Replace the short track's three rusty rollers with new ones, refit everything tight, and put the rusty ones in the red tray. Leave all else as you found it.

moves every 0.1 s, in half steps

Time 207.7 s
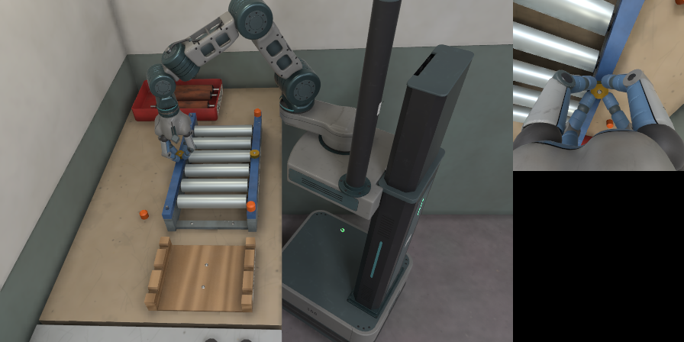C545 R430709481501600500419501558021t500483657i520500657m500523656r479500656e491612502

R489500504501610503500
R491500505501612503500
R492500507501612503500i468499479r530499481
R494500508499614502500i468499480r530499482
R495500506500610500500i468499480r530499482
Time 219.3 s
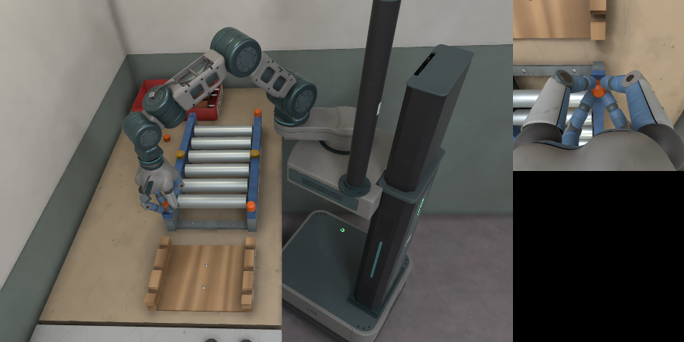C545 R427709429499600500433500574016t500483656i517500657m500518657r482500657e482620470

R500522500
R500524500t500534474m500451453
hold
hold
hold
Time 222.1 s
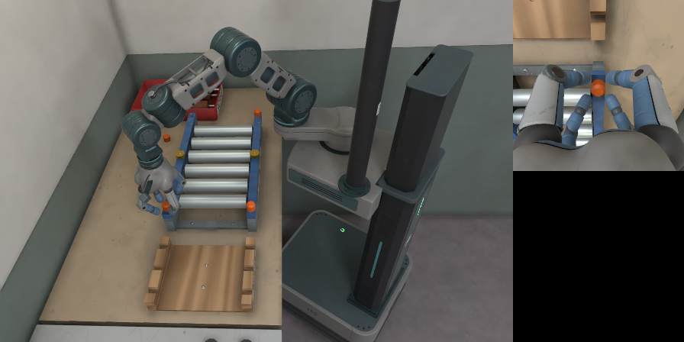C545 R427708429500600500433500574040t500470657i529500657m500530657r471500657e482620470

R502494501
R500466504
R496438514t500498500i502500500m500502500r498500500
R490434544
R484448576
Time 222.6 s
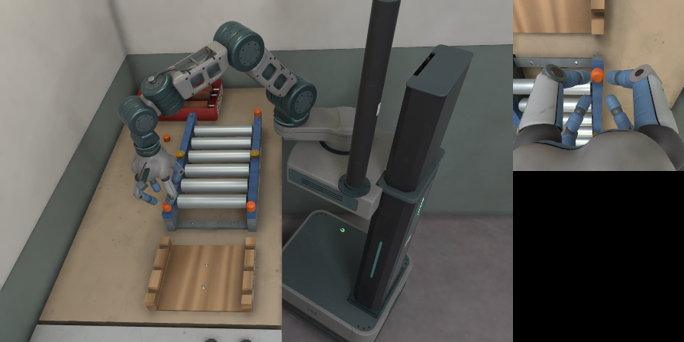C545 R426698433500600500432500574043t500469657i530500657m500531657r470500657e484617473

R479472601i501500500
R476490611
R477500613
R477500613
R477500613
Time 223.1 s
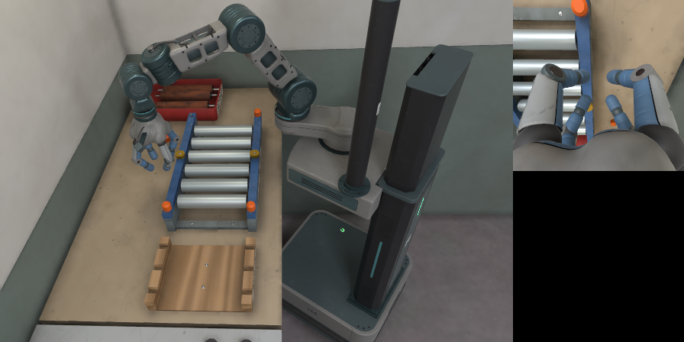C545 R421694461500600500433500574044t500468657i531500657m500531657r469500657e486614489

R477500613
R477500613
R477500613
R477500613
R477500613
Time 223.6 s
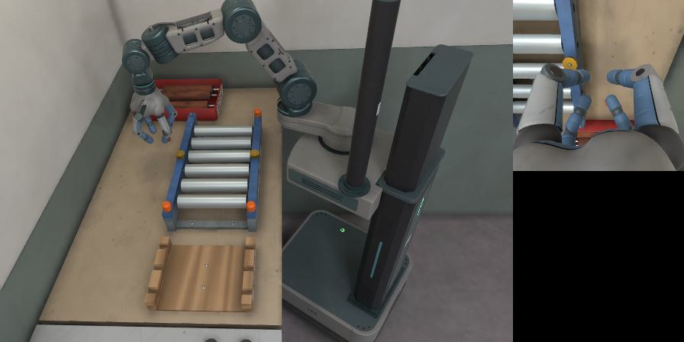C545 R415694491500600500432500574044t500468657i531500657m500531657r469500657e484614503

R477500613
R477502613
R476508611
R478518602
R484540576
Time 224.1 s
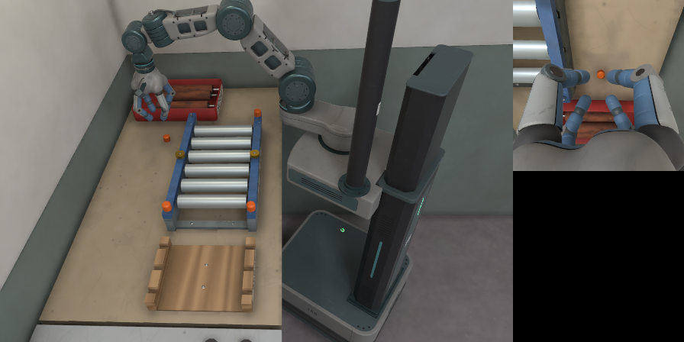C545 R409696520500600500433500574044t500468657i531500657m500531657r469500657e480619516

R492560545
R496572518
R498576504
R500572500
R501560498e489522508
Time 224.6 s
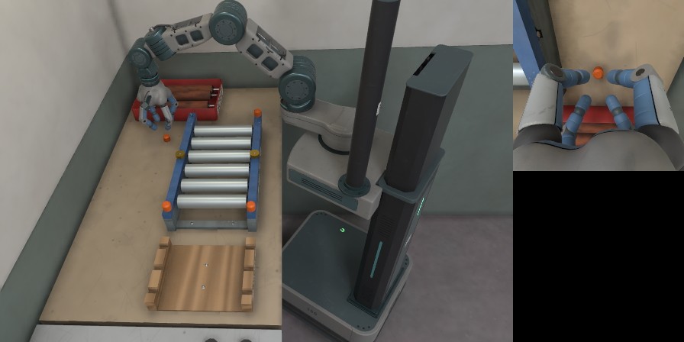C545 R408714527500600500432500574044t500468657i531500657m500531657r469500657e475624519

R500534500e495514506
hold
hold
hold
hold
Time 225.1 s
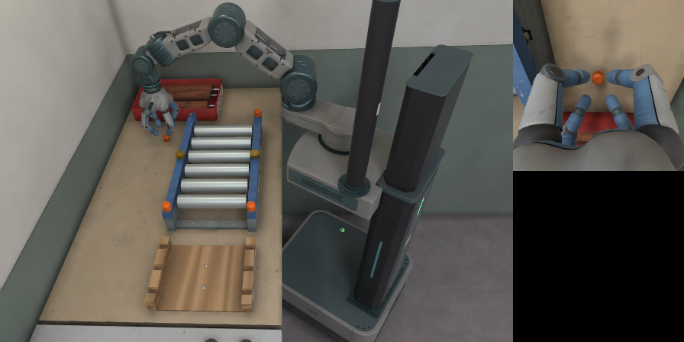C545 R408718526500600500433500574044t500468657i531500657m500531657r469500657e474626520

R503520499
R504542497
R501546498498502499500
R500536500
R500524500500500500500
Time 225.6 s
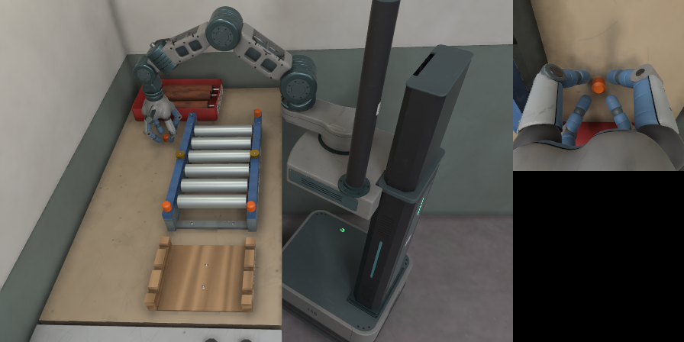C545 R408727526501600500433501574044t500468657i531500657m500531657r469500657e472629520

R500512500
hold
hold
Rt500504500i495500500m500495500r504500500
hold
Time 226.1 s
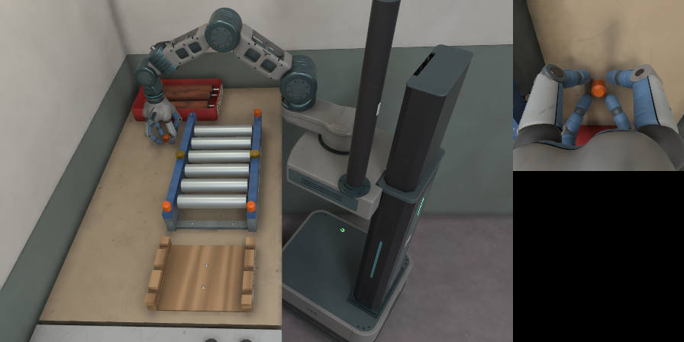C545 R408728526500600500433500574040t500470657i529500657m500529657r470500657e472630520

Rt500504500i495500500m500495500
Rt500504500i495500500m500495500r504500500
Rt500504500i495500500m500495500r504500500
Rt500504500i495500500m500495500r504500500
Rt500504500i495500500m500495500r504500500
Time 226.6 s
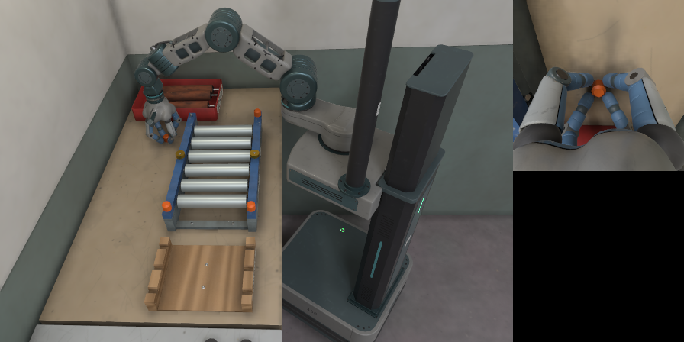C545 R408728526500600500433500574027t500476657i522500657m500522657r476500657e472630520

Rt500504500i495500500m500495500r504500500
Rt500504500i495500500m500495500r504500500
Rt500505500i495500500m500495500r504500500
Rt500506497i490500495m500490495r509500496
Rt500520488i469500479m500468479r531500481
Rt500532476i454500459m500453459r546500461
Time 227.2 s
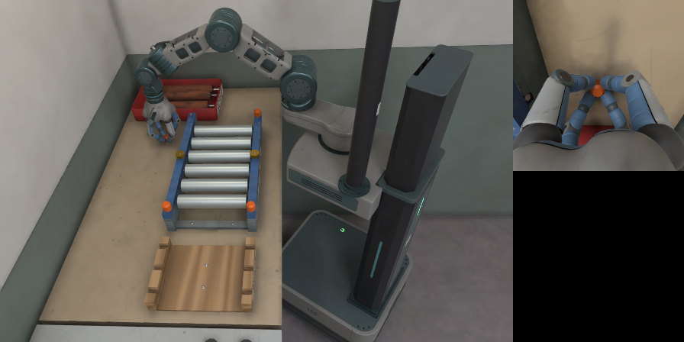C545 R408728526500600500433500574017t500481656i517500657m500517657r481500657e472630520

Rt500535473i451500452m500450452r549500454
Rt500534474i452500453r548500455
Rt500533476i452500454
Rr548500456
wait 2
R500470500
R500436500
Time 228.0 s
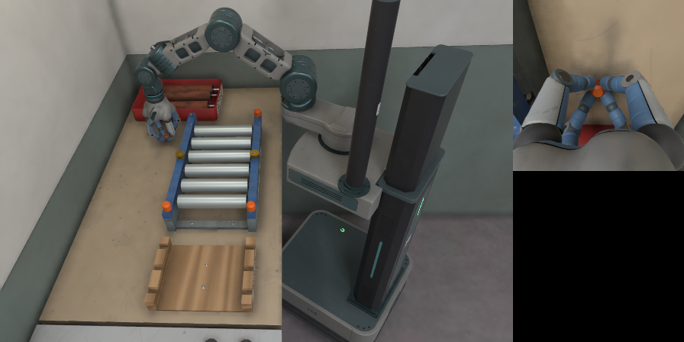C545 R408726526500600500433500574016t500482656i516500657m500517657r481500656e472629520

R500416500
R502414501
R513416506
R531426510
R556450518
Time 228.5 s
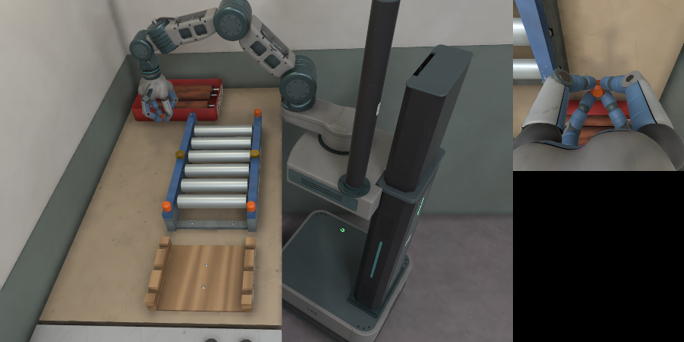C545 R411705527500600500433500574016t500482656i516500657m500517657r481500656e480620520

R575476524
R582492528
R578500526
R559512519
R536518513
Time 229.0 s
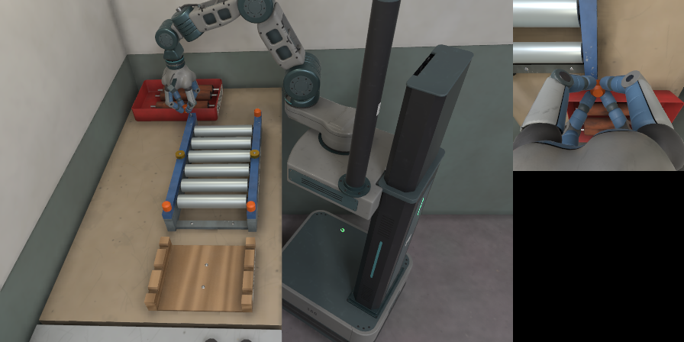C545 R430702533500600500433500574016t500482656i516500657m500517657r481500656e497611524

R515514505
hold
hold
R500500500
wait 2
Rt500532477m500451451
R500504500
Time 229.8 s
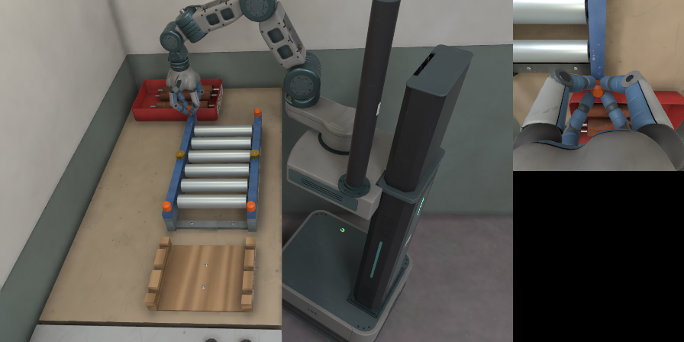C545 R432704534500600500433500574016t500482656i516500657m500517657r481500656e497611524

R500510500
R500512500
R500512500
R500512500
R500512500
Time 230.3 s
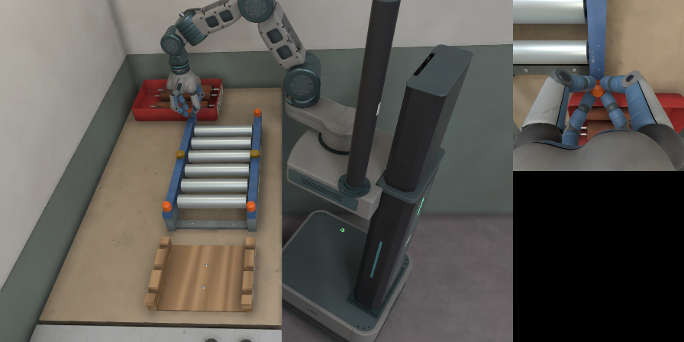C545 R432708534500600500433500574016t500482656i516500657m500517657r481500656e496611524

R500510500
R500510500
R500512500
R500518500
R500522500
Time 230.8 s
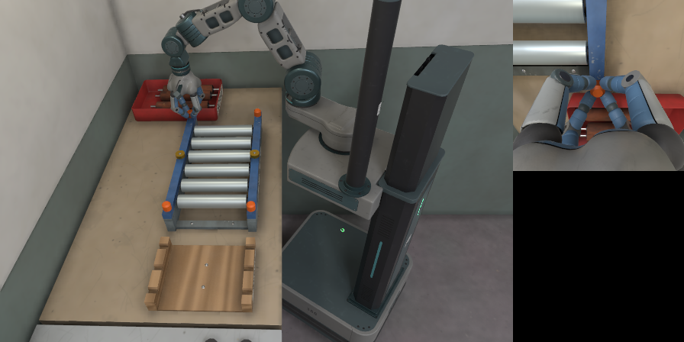C545 R432708534500600500433500574016t500482656i516500656m500517657r481500656e496611525

R500524500t500534475m500452454
R500526500
hold
hold
hold
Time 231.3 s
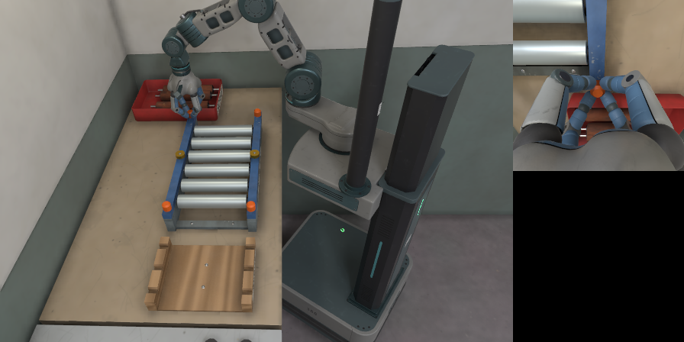C545 R432709534499600500433499574016t500482655i516500656m500517657r481500656e496612525

hold
hold
hold
hold
hold
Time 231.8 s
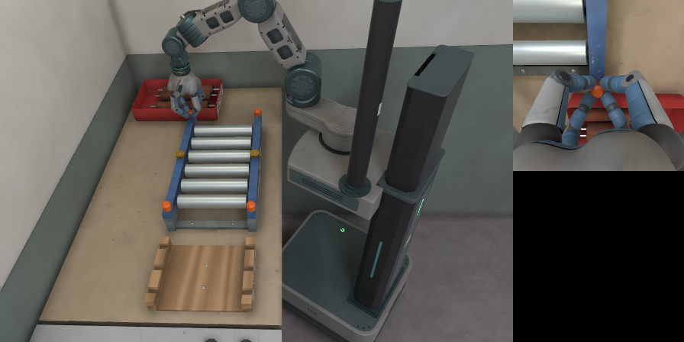C545 R432709534499600500433499574016t500482655i516500656m500517657r481500656e496612525

hold
hold
R500516500
R500508500
R500502500
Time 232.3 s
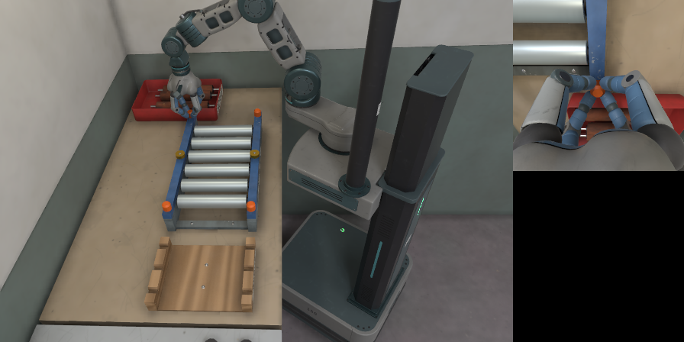C545 R432709534500600500433500574016t500482655i516500656m500517657r481500656e496612524

R501496498
R501494498
hold
hold
hold
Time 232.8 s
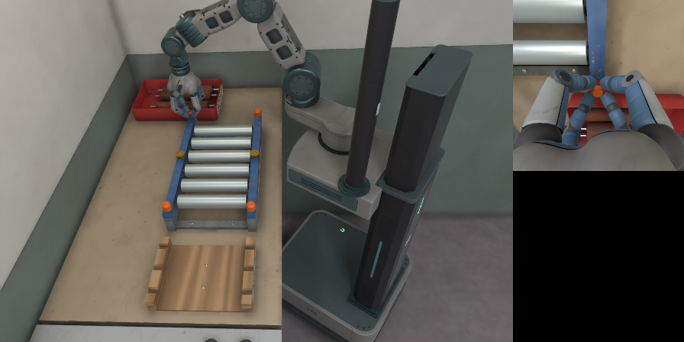C545 R432709534500600500433500574016t500482655i516500656m500517657r481500656e496611524

hold
hold
hold
R500498500
hold
hold
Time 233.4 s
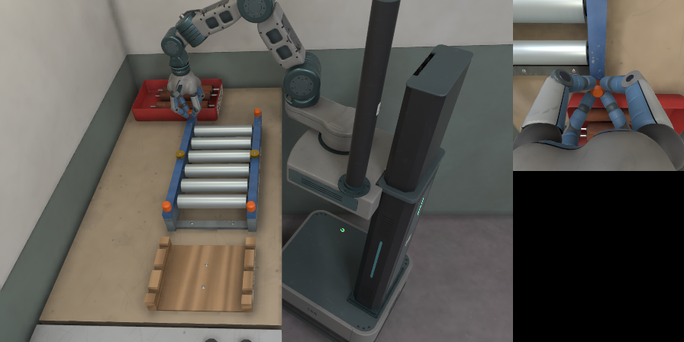C545 R432709534500600500433500574016t500482655i516500656m500517657r481500656e496611524

hold
R500500500
hold
hold
hold
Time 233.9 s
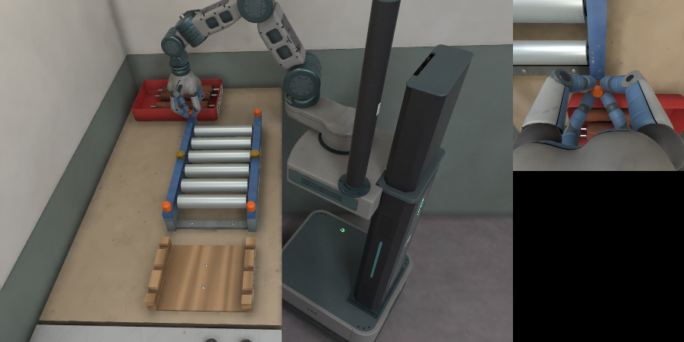C545 R432709534500600500433500574016t500482655i516500656m500517657r481500656e496611524

R500498500t500531478i455500459m500454459r545500461
R501496498t500515492i476500485m500476485r524500486
R501494498t500499500i501500500m500501500r499500500
Rt500498500i503500500m500503500r497500500
Rt500496500i504500500m500504500r496500500
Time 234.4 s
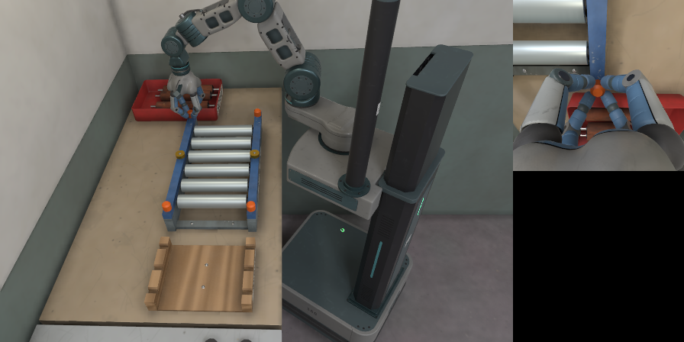C545 R432708534500600500433500574021t500479656i519500657m500520657r478500657e496611524

Rt500492500i510500500m500510500r492500500
Rt500491501i510500500m500510500r492500500
Rt500495501m500507500r495500500
Rt500498501
hold
Rr500500501
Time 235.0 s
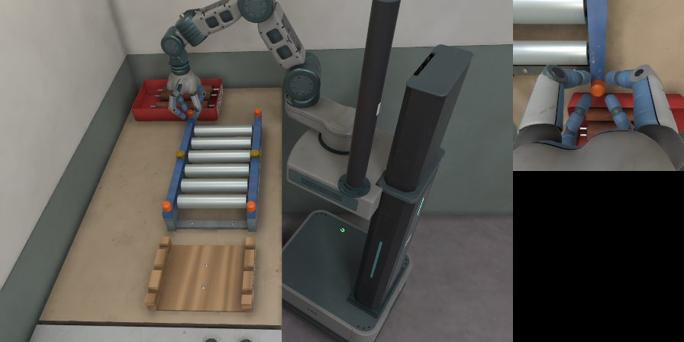C545 R432708534500600500433500574040t500471657i529500657m500530657r471500657e496611524

R501502503
hold
hold
hold
R502466496
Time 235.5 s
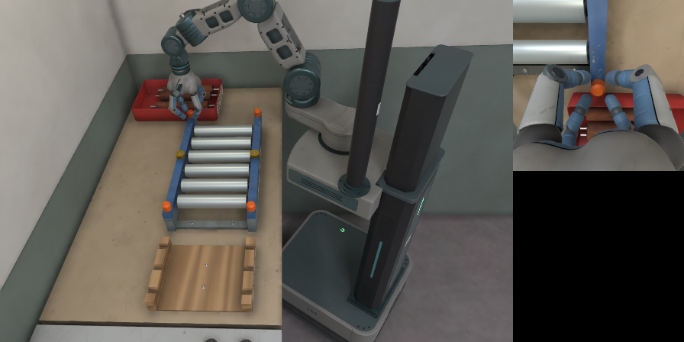C545 R432708534501600500433501574040t500471657i529500657m500530657r471500658e496611525

R509434491500496500500t500498500i502500501m500502500r498500500
R532430471500490500500
R556448447500482500500
R571470430500476500500i501500500
R579488422500472500500
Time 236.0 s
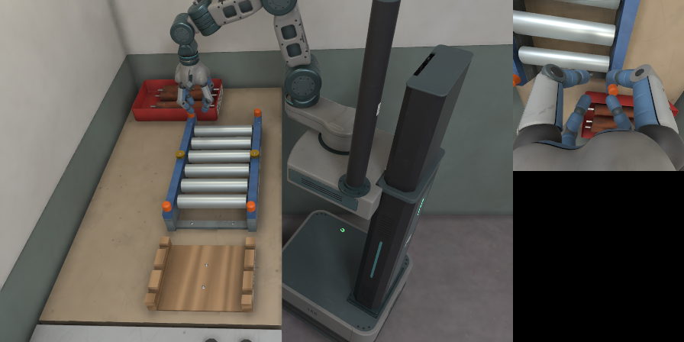C545 R444694522499600500423499564044t500469657i531500658m500531657r469500658e511605520

R581500421499472497500
R582502419499472497500
R582502419499472497500
R582500419498472499500
R582500419498472499500
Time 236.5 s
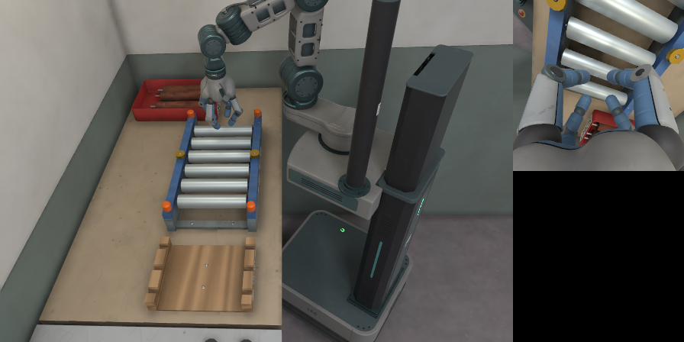C545 R466694501499600500409499542044t500469657i531500658m500532657r469500658e530603518

R583500418499472497500
R583502418499472497500e534510527
R580504420499472497500e514506535
R572514432499474497500e494502531
R557530445499480497500e480496515
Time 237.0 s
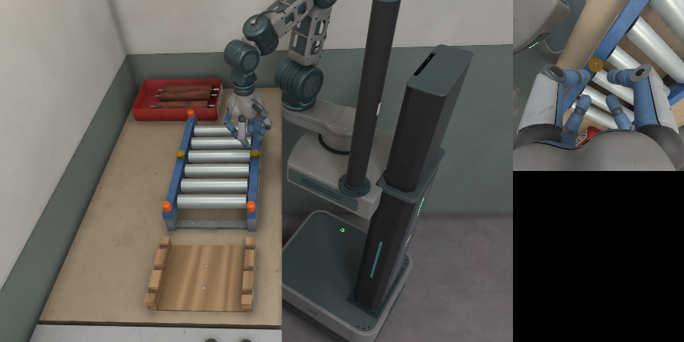C545 R486696482500600500402499519044t500469657i531500658m500532657r469500658e537605525

R533546467499488497500e473490496
R512554488498496499500e473488483
R503552499
R502542501
R500524500
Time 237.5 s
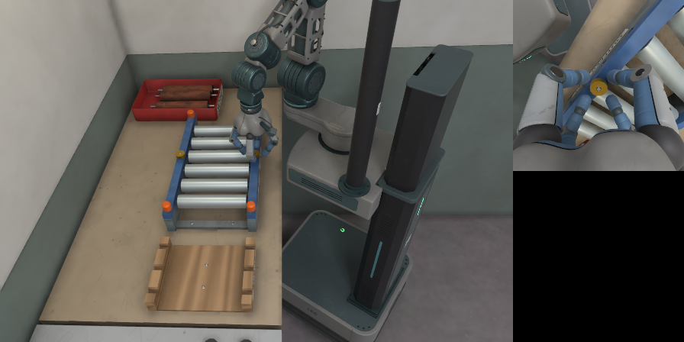C545 R488708479500600500401500516044t500469657i531500658m500532657r469500658e531603522

R500508500
hold
Rt500505500i495500500m500495500r506500500
hold
Rt500505500i495500500r506500500
Rt500505500i495500500m500495500r506500500
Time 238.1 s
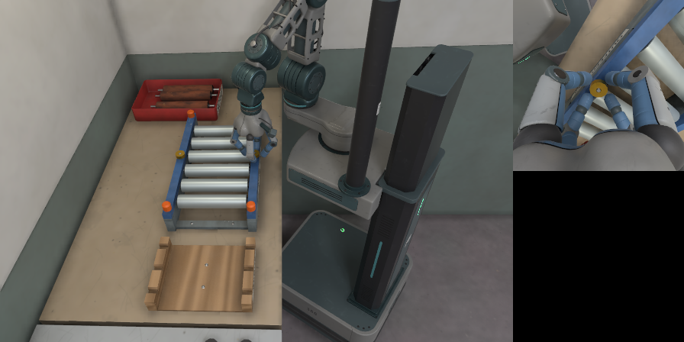C545 R488709479500600500401500516035t500473657i527500658m500527657r474500658e530603522

Rt500505500i495500500m500495500r506500500
Rt500505500i495500500r506500500
Rt500505500i495500500m500495500r501500499
Rt500504498i493500497m500494497r508500496
Rt500511494i481500490m500482491r520500489
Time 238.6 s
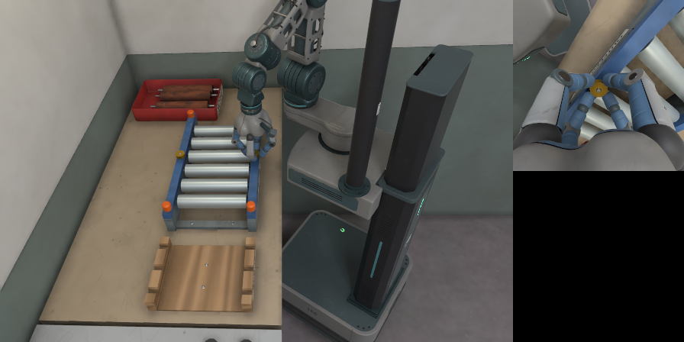C545 R488709479500600500401500516025t500478658i522500658m500523657r478500658e530603522

Rt500515491i476500486m500477487r526500486
Ri478500487r524500487
Rt500513493i478500488
Rm500479489
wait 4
R498496499
hold
Rt500514493i477500487m500478488r525500487
Rt500516492i474500485m500475486r528500484
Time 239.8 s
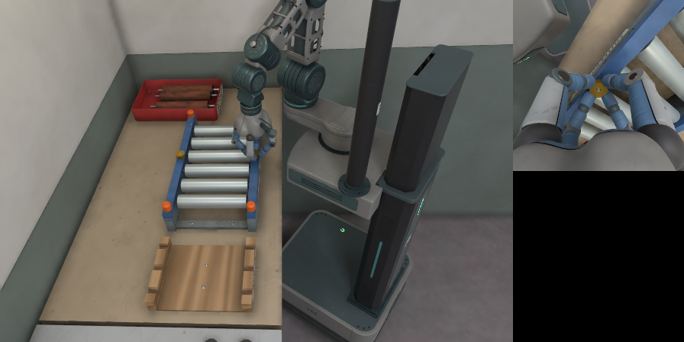C545 R488709479500600500401500517023t500479656i521500657m500521657r479500657e530603522

Rt500518490i471500482m500472483r531500481
Rt500519490i470500481m500470482r532500480
R498496499500520500500
R498496499500558500500
R500496500500586500500
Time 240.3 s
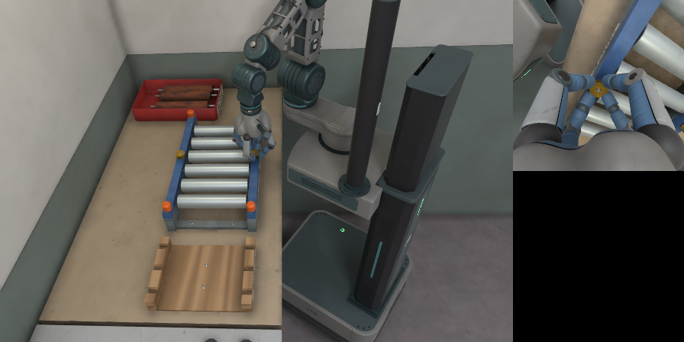C545 R488709479500600500409500542022t500480656i521500657m500521656r480500657e530603521

R500496500500596500500
R500496500500596500500
R500496500500596500500
R500496500500596500500
R500496500500596500500
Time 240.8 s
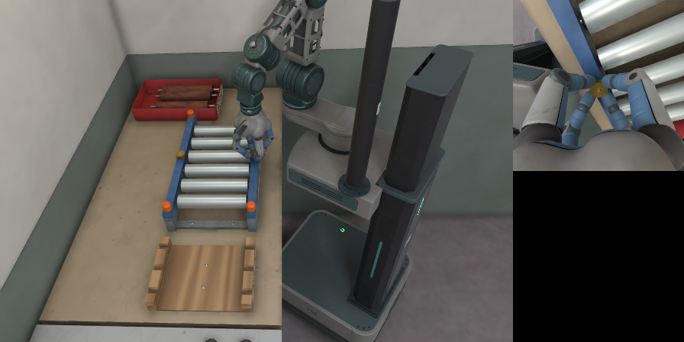C545 R488709479500600500474500597022t500480656i521500657m500521656r480500657e530603521

R500496500500596500500t500514493i477500487m499478488r524500487
R500496500500596500500i476500486m499477487r525500486
R500498500500580500500t500516491i473500483m499474484r528500483
R500498500500552500500t500518490i470500481m499471482r531500481
R500498500500532500500m499471482
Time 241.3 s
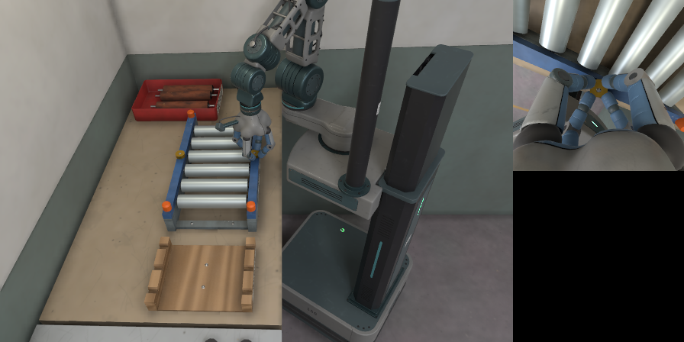C545 R488709479501600500538500593021t500480656i520500656m500521656r480500657e530603521

R500500500500486500500m499471482
Rm499471482
hold
hold
hold
R500500500500524500500t500512494i478500488m499479488r523500487
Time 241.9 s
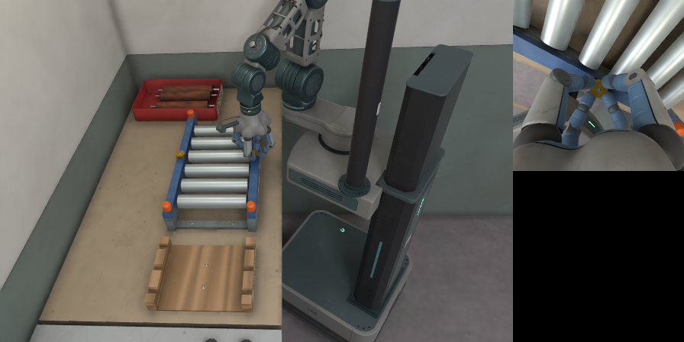C545 R488709479501600500530500595021t500480656i520500656m500521656r480500657e530603521

R500500500500544500500i479500489m499480489r522500488
R500500500500534500500t500513494i477500488m499478488r524500487
Rt500515492i474500485m499475485r527500484
Rt500517491i471500482m499472483r530500482
Rt500518491i470500481m499471482r531500481
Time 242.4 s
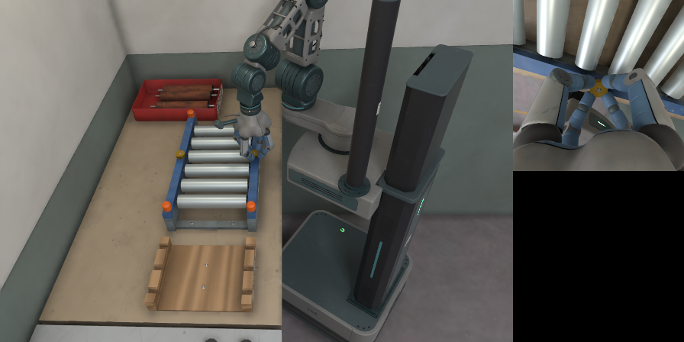C545 R488709479501600500548500588022t500480656i521500657m500521656r480500657e530603521

Rm499471482
Rm499471482
hold
hold
R500502500
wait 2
Rt500509496i484500492m499484492r517500492
Rt500501500i501500500m500501500r501500500
Rt500498500i502500500m500502500r498500500
Rt500496500i504500500m500504500r496500500
Rt500490500i509500500m500509500r489500499
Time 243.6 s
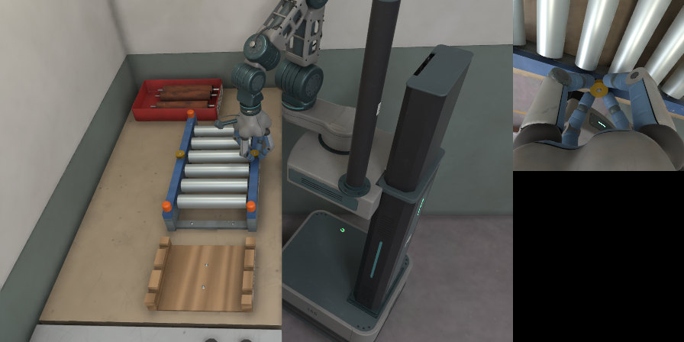C545 R488709479500600500548500588027t500477656i524500657m500524657r477500658e530603521

Rt500489500i510500500m500510500r488500499
Rt500493501i507500501m500506501r492500500
hold
Ri501500500r500500501
R500482500
